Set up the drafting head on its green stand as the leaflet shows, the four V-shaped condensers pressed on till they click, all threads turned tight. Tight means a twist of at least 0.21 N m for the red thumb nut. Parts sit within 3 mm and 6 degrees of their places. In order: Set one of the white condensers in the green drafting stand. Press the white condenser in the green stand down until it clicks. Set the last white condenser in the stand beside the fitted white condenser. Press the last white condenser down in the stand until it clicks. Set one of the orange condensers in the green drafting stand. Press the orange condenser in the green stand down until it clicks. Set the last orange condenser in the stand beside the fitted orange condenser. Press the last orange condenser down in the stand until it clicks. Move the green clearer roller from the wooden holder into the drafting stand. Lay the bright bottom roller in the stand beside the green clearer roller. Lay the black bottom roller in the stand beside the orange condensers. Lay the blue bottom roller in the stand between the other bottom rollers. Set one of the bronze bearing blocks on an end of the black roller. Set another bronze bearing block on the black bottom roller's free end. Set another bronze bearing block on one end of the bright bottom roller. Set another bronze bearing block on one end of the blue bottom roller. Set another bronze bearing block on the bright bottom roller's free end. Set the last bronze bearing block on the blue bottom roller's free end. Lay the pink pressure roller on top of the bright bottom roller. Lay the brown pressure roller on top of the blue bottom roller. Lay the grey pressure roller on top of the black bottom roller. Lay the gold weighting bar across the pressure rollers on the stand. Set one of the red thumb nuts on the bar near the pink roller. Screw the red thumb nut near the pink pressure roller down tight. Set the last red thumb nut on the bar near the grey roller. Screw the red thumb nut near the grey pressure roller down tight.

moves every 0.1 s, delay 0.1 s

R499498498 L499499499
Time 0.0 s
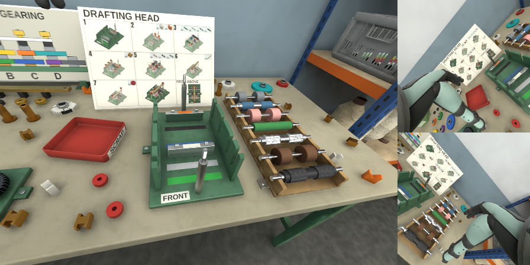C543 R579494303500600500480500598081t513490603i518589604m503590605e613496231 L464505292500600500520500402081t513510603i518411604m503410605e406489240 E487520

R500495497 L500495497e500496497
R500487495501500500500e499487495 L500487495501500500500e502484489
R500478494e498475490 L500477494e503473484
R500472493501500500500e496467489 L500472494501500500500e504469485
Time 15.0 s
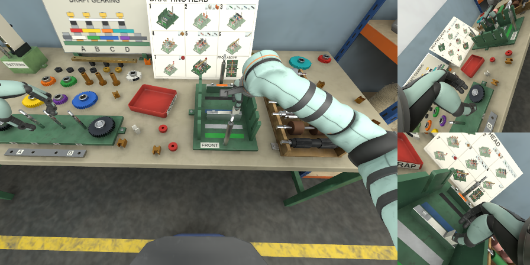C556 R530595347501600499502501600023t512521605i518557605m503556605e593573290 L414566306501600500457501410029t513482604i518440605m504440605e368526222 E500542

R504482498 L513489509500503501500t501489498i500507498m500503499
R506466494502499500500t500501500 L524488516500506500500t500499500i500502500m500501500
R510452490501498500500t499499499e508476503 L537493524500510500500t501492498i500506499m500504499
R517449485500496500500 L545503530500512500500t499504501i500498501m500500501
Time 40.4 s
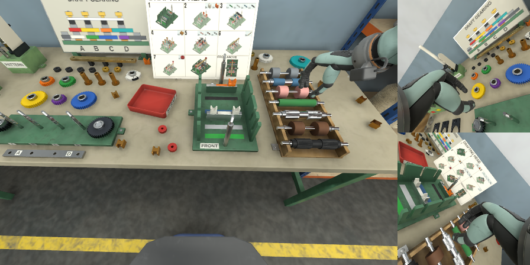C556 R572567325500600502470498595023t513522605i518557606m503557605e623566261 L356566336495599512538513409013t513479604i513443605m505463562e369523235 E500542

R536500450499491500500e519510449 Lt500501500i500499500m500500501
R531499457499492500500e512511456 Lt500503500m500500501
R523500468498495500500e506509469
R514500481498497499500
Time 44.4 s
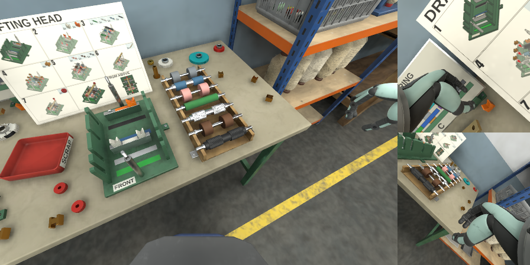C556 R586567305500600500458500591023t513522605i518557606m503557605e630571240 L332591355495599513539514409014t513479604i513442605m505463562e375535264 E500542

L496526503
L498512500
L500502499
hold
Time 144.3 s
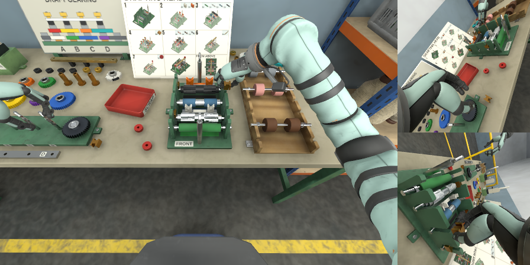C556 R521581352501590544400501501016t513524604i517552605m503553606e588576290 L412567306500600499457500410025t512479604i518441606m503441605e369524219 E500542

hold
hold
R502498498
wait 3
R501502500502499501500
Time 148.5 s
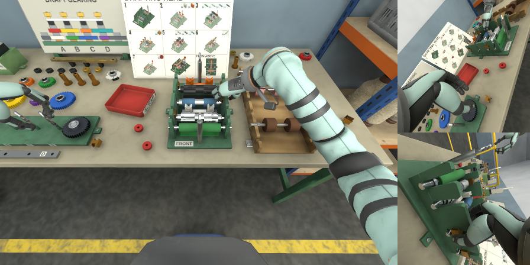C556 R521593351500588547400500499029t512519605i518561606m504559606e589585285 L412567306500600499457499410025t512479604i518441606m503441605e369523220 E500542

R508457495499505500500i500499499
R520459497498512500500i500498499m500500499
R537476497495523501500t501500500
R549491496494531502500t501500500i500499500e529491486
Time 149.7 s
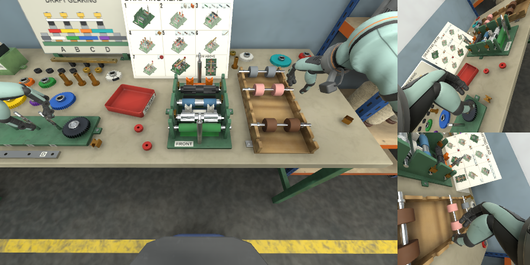C556 R578578346521597508466499594027t513520605i518559605m504559605e619565268 L412567306500600499457500410025t512479604i518441606m503441605e368524220 E500542

R555498496498533506500e514488482
R555499496499533506500
R555499496500534506500
R554499495501534506500
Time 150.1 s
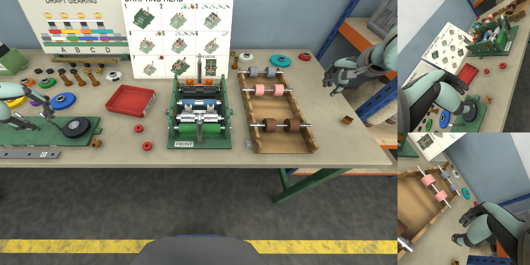C556 R602578344513599498516500599027t513520605i518559605m504559605e625559260 L412567306500600499457500410025t512479604i518441606m503441605e368524220 E500542

R554498495502533506500
R554501495503533506500
R553505495504532505500e503499494
R544517496504526504500
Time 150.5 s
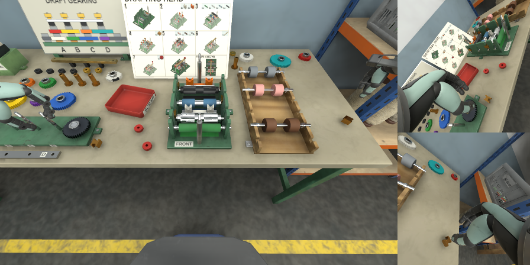C556 R626579343502600498562500579027t513520605i518559605m504559605e628555255 L412567306500600499457500410025t512479604i518441606m503441605e368524220 E500542

R525536497502515502500
R509543498501506500500
R501536499
R499523499
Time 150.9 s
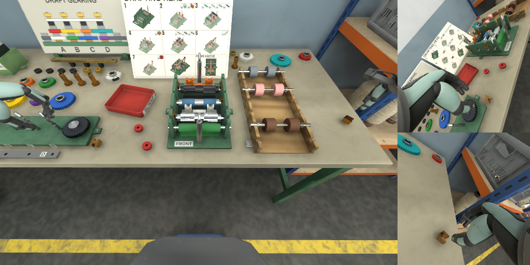C556 R632595342500600500572500569027t513520605i518559605m504559605e628562252 L412567306500600499457499410025t512479604i518441606m503441605e368523220 E500542

R499510499
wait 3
R500498499
hold
R499498499
hold
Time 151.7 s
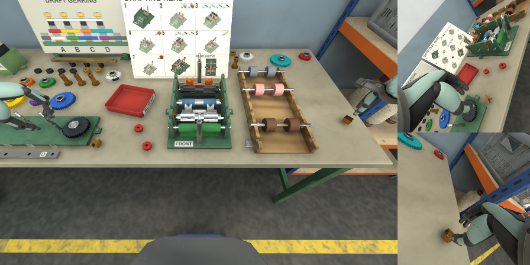C556 R632598342500600500572500569027t513520605i518559605m504559605e628563252 L412567306500600499457499410025t512479604i518441606m503441605e368524220 E500542

hold
R500498499
hold
R500504498t500498500i500502500m500502500
R500515497
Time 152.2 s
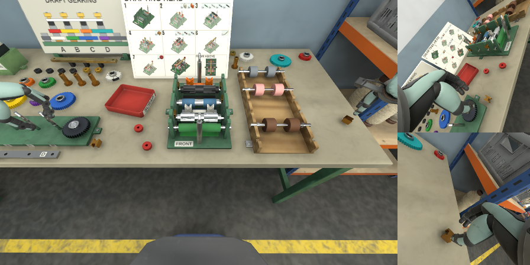C556 R632599342500600500572500569027t513519605i518559605m504559605e628564252 L412567306500600499457499410025t512479604i518441606m503441605e368524220 E500542

R499523498
R500524498499500500500
R500518499
R499508499
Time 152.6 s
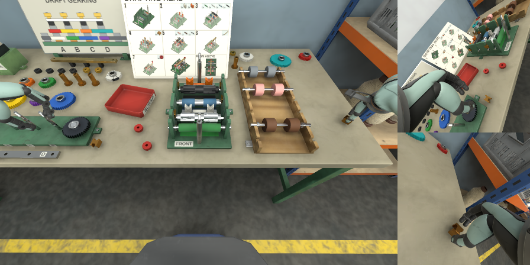C556 R632609342500600499572501569031t513518605i518561605m504561605e627568251 L412567306500600499457499410025t512479604i518441606m503441605e368524220 E500542

hold
hold
Rt500504500i500498500m500498500
Rt500507500i500495500m500496500
Ri500495500m500496500
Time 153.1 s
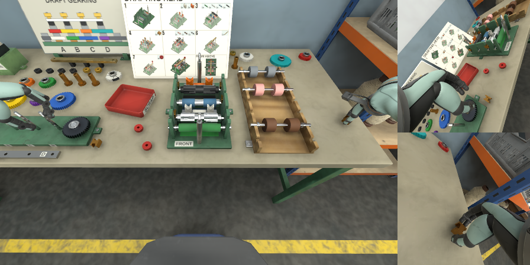C556 R632609341500600499572500569026t513521605i518559605m504559605e627569251 L412567306500600499457499410025t512479604i518441606m503441605e368524220 E500542

Rt500506500i500495500m500495500
Rt500506500i500495500m500496500
Rt500501500i500499500m500495500
Rt500504499i500498500m499500500
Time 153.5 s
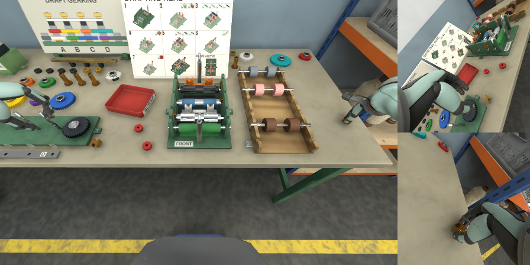C556 R632609342500600499572500569018t513524605i518555606m504555605e627569251 L412567306500600499457499410025t512479604i518441606m503441605e368524220 E500542

Rt501508497i500495498m500499499
Rt501513496i500493498m500498499
Ri500492497m500497498
R500497499m500496499
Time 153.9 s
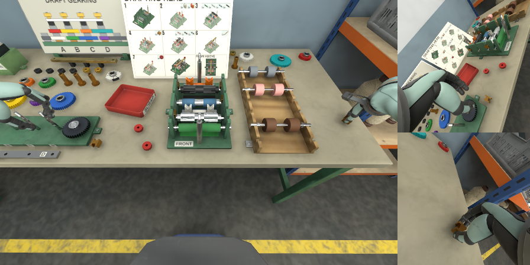C556 R632610341500600499572500569017t513526605i518555605m504556605e627569251 L412567306500600499457499410025t512479604i518441606m503441605e368523220 E500542

R500486499
R500471499
R499456499
R498446498500499500500
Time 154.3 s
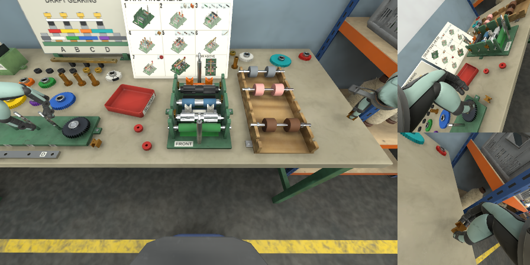C556 R632599341500600500572500569017t513526605i518555605m503555605e628563252 L412567306500600499457499410025t512479604i518441606m503441605e368524220 E500542

R488445498500493500500
R475451497500485500500
R460468497500476500500
R449485496500469500500
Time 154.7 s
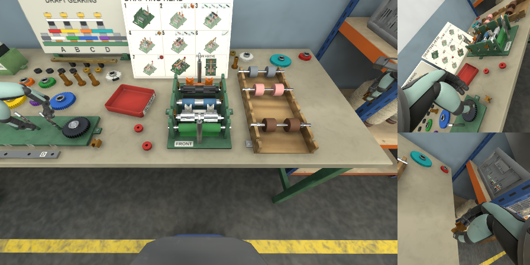C556 R622579341501600500555500583017t513526605i518555605m503555605e629555252 L412567306500600499457499410025t512479604i518441606m503441605e368524220 E500542

R444495496500465500500e498512502
R443499496500464501500e495517508
R442499496500464501500e492517513
R442499496500465501500e490517517
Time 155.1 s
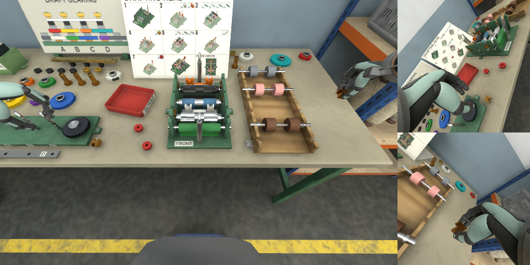C556 R597578339501600500506500600017t513526605i518555605m503555605e628560254 L412567306500600499457499410025t512479604i518441606m503441605e368523220 E500542

R441499496500464501500e487516521
R441500496499464501500e484516525
R442499496500464500500e480515528
R442500496500464501500e477515531
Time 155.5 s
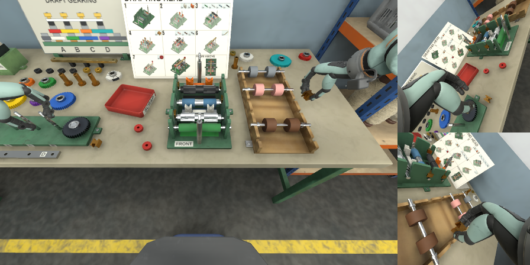C556 R572578338502600500454501589017t513526605i518555605m503555605e621566264 L412567306500600499457499410025t512479604i518441606m503441605e368524220 E500542

R442499496500464501500e473512533
R442499496500465501500e469510534
R442499496500465501500e465508535
R442499495500464500500e461506535
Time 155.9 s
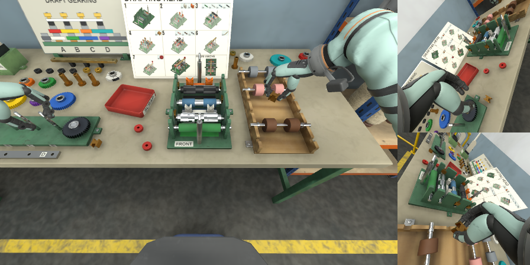C556 R546578337501600500415501552017t513526605i518555605m503555605e609570279 L412567306500600499457499410025t512479604i518441606m503441605e368524220 E500542

R443499496500465500500e457503534
R445500496500467501500
R459504496500475501500
R475507497500484500500
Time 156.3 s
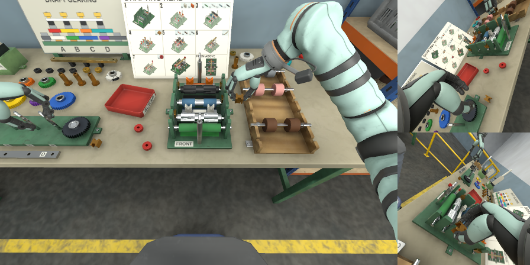C556 R524579335501600501400501507017t513526605i518555605m503555605e592570291 L412567306500600499457499410025t512479604i518441606m503441605e369523219 E500542

R489506498500492500500
hold
hold
R501498499501501501500
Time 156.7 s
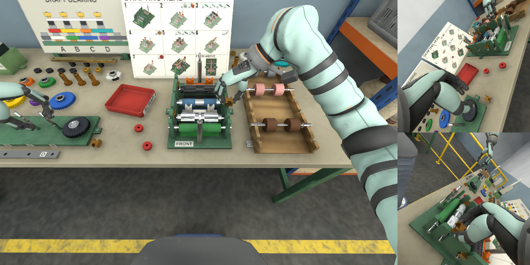C556 R521581335501600500400501500017t513526605i518555605m503555605e589571292 L412567306500600499457500410025t512479604i518441606m503441605e369524220 E500542

Rm500496498
hold
hold
hold
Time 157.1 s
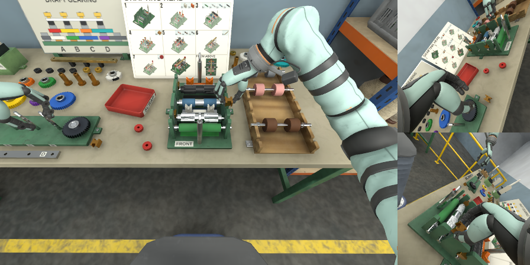C556 R521581335500600501400500500017t513526605i518555605m503555605e589571292 L412567306500600499457500410025t512479604i518441606m503441605e369524220 E500542

hold
R502499498
hold
hold
hold
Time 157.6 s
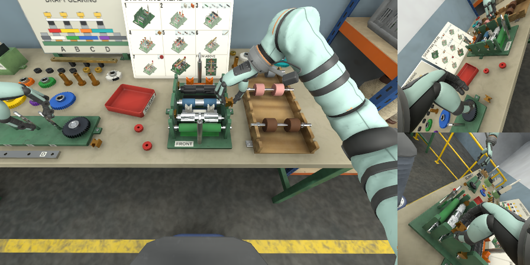C556 R521581335500600501400500500017t513526605i518555605m503555605e589572292 L412567306500600499457500410025t512479604i518441606m503441605e369524220 E500542

R502501500
R502504500
R501505500
R501505499500500499500
R501505499
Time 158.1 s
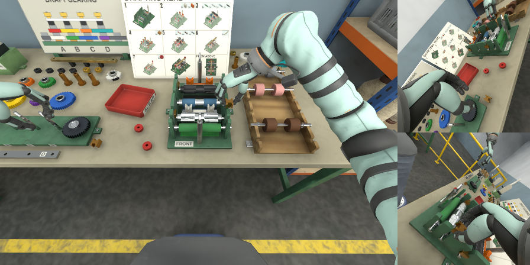C556 R521584335501600501400501500017t513526605i518555605m503555605e589573291 L412567306500600499457499410025t512479604i518441606m503441605e369524220 E500542

R501506499
R501510498
R502515498500500499500
R502516499
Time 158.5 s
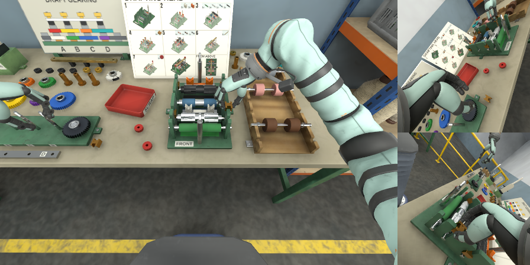C556 R522588335502600501400502500017t513526605i518555605m503555605e589576290 L412567306500600499457500410025t512479604i518441606m503441605e369524220 E500542

R502516499500500499500e495513496
R502513499
R502510499
R501505499500500501500
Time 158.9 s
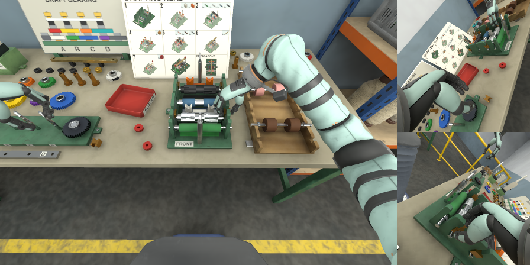C556 R522595335503600501400503500017t513526604i518555605m503556605e588580288 L412567306500600499457500410025t512479604i518441606m503441605e369524220 E500542

R501500499500500502500
hold
hold
Rt501508498i499494499 Lt501503500i499498499m500497500
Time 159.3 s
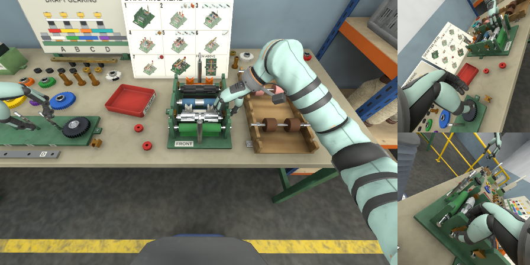C556 R521596335501600501400501500017t513526604i518555605m503555605e588581288 L412567306500600499457500410026t512479604i518441606m503441605e369524220 E500542

Rt500503500i500498500m500499500
Rt500499500i500501500m500501500 Li500498500m500498500
Rt500499500i500501500m500502500
Rt500498500i500502500m500502500
Rt500498500i500502500m500503500
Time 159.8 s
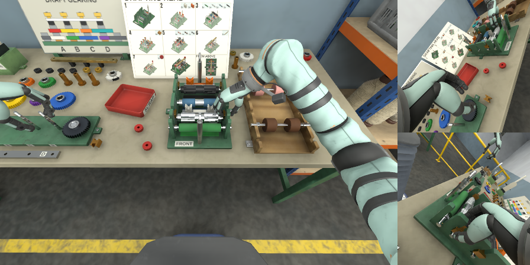C556 R521596335501600501400501500021t513524605i518557605m503558605e588581288 L412567306500600499457499410031t513482604i518439605m503439605e369523220 E500542

R501499499i500502500
Rt500497500m500501500
Rt500497500i500500499m500499500
Ri500499500
R501496499i499500500 L501497499500501500500
R501485499i500500501 L501492500500505500500
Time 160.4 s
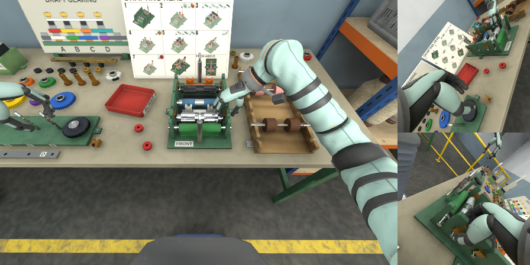C556 R522596335501600501400501500025t512521605i518558605m503558605e588581288 L412567306500600499457499410031t513482604i518439605m503439605e369524220 E500542

R500471499 L502488502500511500500
R501455498 L503491505500521500500
R505445497500502500500 L504497508500529500500
R518449491500510500500e519470501 L504499509501532500500
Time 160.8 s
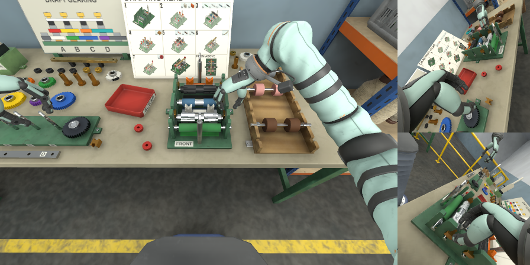C556 R522581335501600501400501501025t512520605i518558606m503558605e591568292 L413564308500600499437499423031t513482604i518439605m503439605e368523226 E500542

R534460483500517501500e534479487 L504500509501533500500
R547476476500523501500e547488472 L505505509501534501500
R555491473499527501500e552494459 L505515508500533501500
R557498473499528501500e551495450 L504532507500529500500
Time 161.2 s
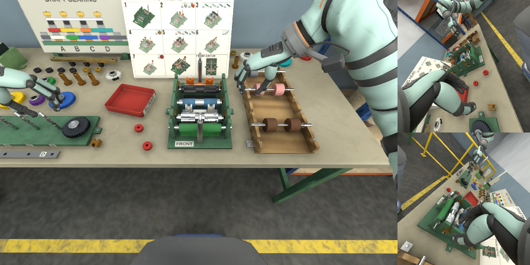C556 R538567327501600501404500529025t512520605i518558606m503558605e610562280 L415566312500600500407500463031t513482604i518439605m503439605e370521239 E500542

R557499473499528500500e547491444 L503546507501525500500
R556499472499528500500e541488439 L502552505501520500500
R555499472499529500500e534487436 L501550503500515500500
R555500473499528500500e526490436 L501539502501511501500
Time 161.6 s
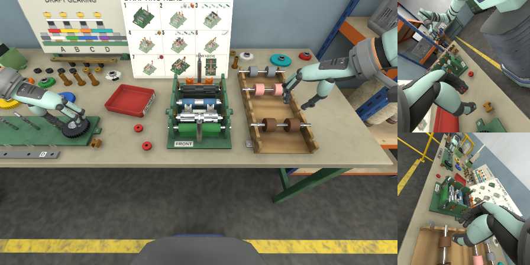C556 R562567316500600501425499567025t512520605i518558606m503558605e628558254 L416587315501600499400501498031t513482604i518439605m503439605e372525252 E500542

R553500473499527499500e517499443 L501527501501507501500
R544500478499522499500 L501513500
R532499485500516499500 L500503500500501500500
R517499492500509499500
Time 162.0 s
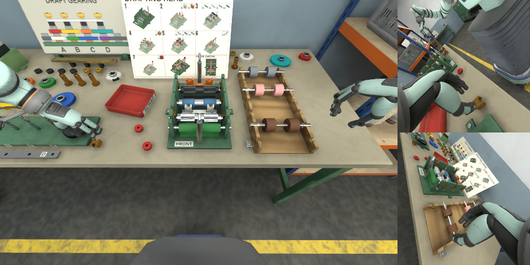C556 R582567306499600501454499589025t512520605i518558606m503558605e633560234 L416598316500600500400500507031t513482604i518439605m503439605e372527257 E500542

R506500497
L500498499
hold
hold
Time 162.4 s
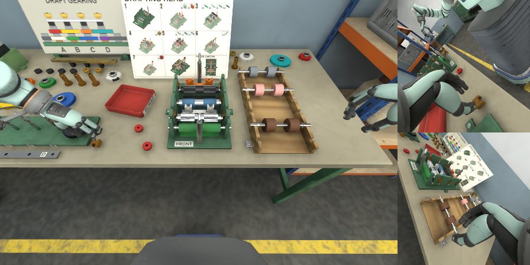C556 R585567305500600500458500591025t512520605i518558606m503558605e633560233 L416598316500600500400500507031t513482604i518439605m503439605e372527257 E500542

hold
R499499498
L500498499
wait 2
L500511500501500500500
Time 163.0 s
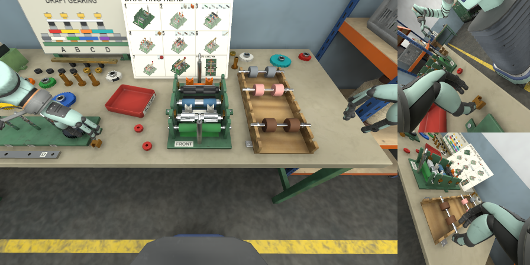C556 R585567305500600500459500591025t512520605i518558606m503558605e633560233 L416598316500600500400500507031t513482604i518439605m503439605e372527257 E500542

L500523501
L500526501
L500523500
L500513499
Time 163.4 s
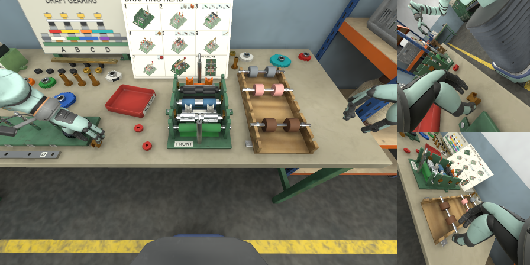C556 R585567305500600500458500591025t512520605i518558606m503558605e633560233 L416607317500600500400500507031t513482604i518439605m503439605e373531260 E500542

hold
hold
hold
Lt500498500i500503500m500502500
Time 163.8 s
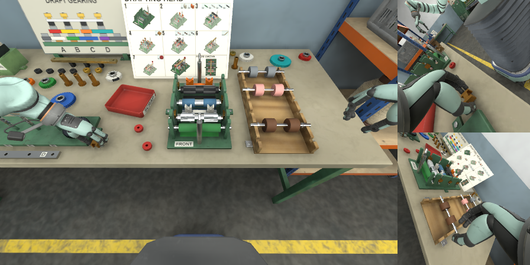C556 R585567305500600500458500591025t512520605i518558606m503558605e633560233 L416610317500600500400500507031t513482604i518439605m503439605e373532260 E500542

Lt500496500i500505500m500505500
Li500505500
Lt500496500i500506500m500505500
Li500506500m500505500
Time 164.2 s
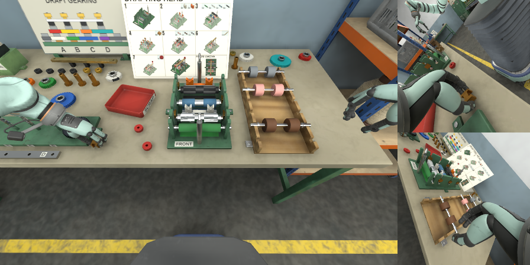C556 R585567305500600500458500591025t512520605i518558606m503558605e633560233 L416610317500600500400500507022t513478604i518444606m503444605e373532260 E500542

Lt500497500i500506500m500505500
Lt500502500i500501499m500505500
Lt500498500i499502499m500500499
Lt500493498i499504498m500500499
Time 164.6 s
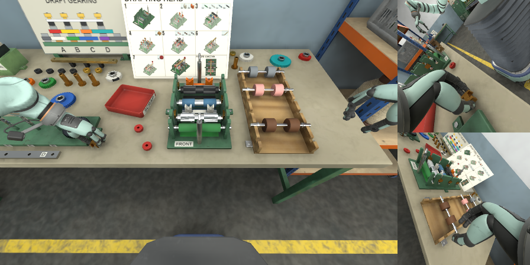C556 R585567305500600500458500591025t512520605i518558606m503558605e633560233 L416610317500600500400500507019t513479604i518448605m503448605e373532260 E500542

Lt501488497i499507498m500501499
L500497499i500507498
L500486499m500503499
L500472499
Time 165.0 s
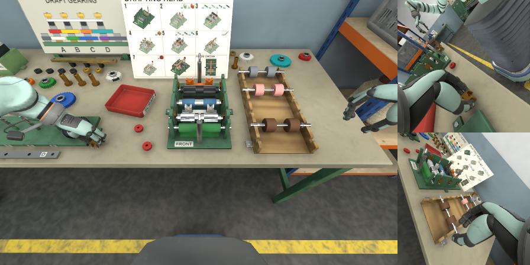C556 R585567305500600500458500591025t512520605i518558606m503558605e633560233 L416607317500600501400500507017t513477604i518448605m503447605e373531259 E500542

L501458499
L502448500
L511448505
L522454511
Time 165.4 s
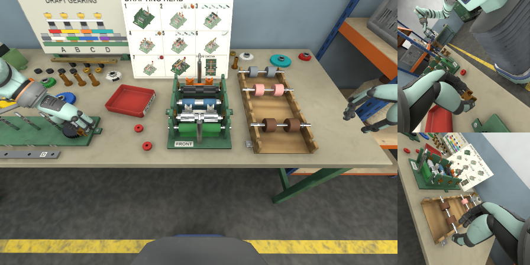C556 R585567305500600500458500591025t512520605i518558606m503558605e633560233 L418587318500600501400500507017t513477604i518448605m503447605e373525256 E500542

L534468519500499500500e511499524
L544483524500498500500
L548493526500498500500
L549497527500498500500
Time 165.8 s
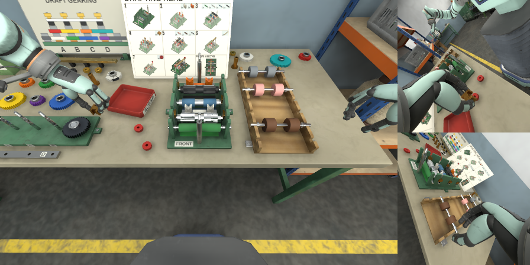C556 R585567305500600500459500591025t512520605i518558606m503558605e633560233 L435578328499600500400499505017t513477604i518448605m503447605e379525268 E500542

L549498527501498500500
L549499526e530509537
L549499526501498499500e533515537
L549500527e536518535
